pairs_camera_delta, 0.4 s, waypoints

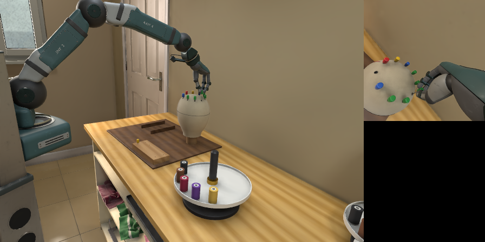R 92 -142 1121, 4 98 22, 80 -16 58, 3, tips 15 36 124, 24 54 125, 6 55 125. Camera 1308, 3 -95 -32

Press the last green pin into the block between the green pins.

position x=+0 y=+6 z=+2 rotation rx=+0.1 ry=+0.1 rz=+0.1 grip=-3 thumb thumb_x=+1 thumb_y=+7 thumb_z=-2 index index_x=-1 index_y=-4 index_z=-1 middle middle_x=+0 middle_y=-4 middle_z=-2
